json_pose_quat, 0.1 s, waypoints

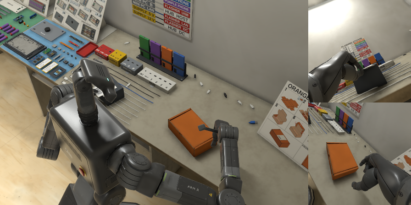R 480 -150 935, -6 22 -97, 78 62 9, 40, tips 15 9 124, 15 85 125, 6 44 74, -10 41 66, -21 39 60. L 265 495 858, 89 -16 -42, -43 -5 -90, 0, tips 15 -41 124, 16 -54 126, 6 -43 72, -10 -40 63, -21 -40 57. Base. Camera -350 -838 2299, 41 55 -73, 78 -63 -3
{"right": {"position": [0.480, -0.150, 0.935], "rotation": [0.076, -0.430, -0.896, -0.085], "gripper": 0.040, "thumb": [0.015, 0.009, 0.124], "index": [0.015, 0.085, 0.125], "middle": [0.006, 0.044, 0.074], "ring": [-0.010, 0.041, 0.066], "little": [-0.021, 0.039, 0.060]}, "left": {"position": [0.265, 0.495, 0.858], "rotation": [0.318, -0.581, 0.611, -0.434], "gripper": 0.000, "thumb": [0.015, -0.041, 0.124], "index": [0.016, -0.054, 0.126], "middle": [0.006, -0.043, 0.072], "ring": [-0.010, -0.040, 0.063], "little": [-0.021, -0.040, 0.057]}, "base": [0.000, 0.000, 0.000]}

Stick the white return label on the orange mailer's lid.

{"right": {"rotation": [0.074, -0.430, -0.896, -0.088], "gripper": 0.041, "thumb": [0.015, 0.009, 0.125], "ring": [-0.010, 0.041, 0.065], "little": [-0.022, 0.039, 0.059]}, "left": {"rotation": [0.314, -0.583, 0.615, -0.429], "thumb": [0.016, -0.053, 0.119], "index": [0.019, -0.040, 0.120], "middle": [0.006, -0.043, 0.069], "ring": [-0.010, -0.040, 0.061], "little": [-0.020, -0.039, 0.055]}}
